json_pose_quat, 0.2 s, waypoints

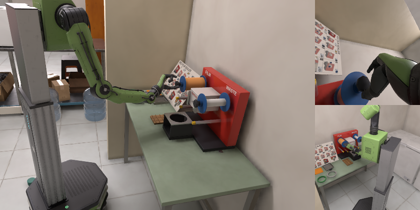R 616 -318 280, 92 -38 0, 28 68 67, 38, tips 7 7 124, 15 77 125, 6 43 74, -10 40 66. Base. Camera -340 -1272 775, 59 68 -44, 78 -62 8
{"arm": {"position": [0.616, -0.318, 0.280], "rotation": [0.696, 0.379, 0.597, 0.122], "gripper": 0.038, "thumb": [0.007, 0.007, 0.124], "index": [0.015, 0.077, 0.125], "middle": [0.006, 0.043, 0.074], "ring": [-0.010, 0.040, 0.066]}, "base": [0.000, 0.000, 0.000]}

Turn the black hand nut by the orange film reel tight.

{"arm": {"position": [0.618, -0.311, 0.257], "rotation": [0.695, 0.390, 0.592, 0.122], "gripper": 0.029, "thumb": [0.017, 0.017, 0.124], "index": [0.015, 0.078, 0.125], "middle": [0.007, 0.043, 0.074]}}
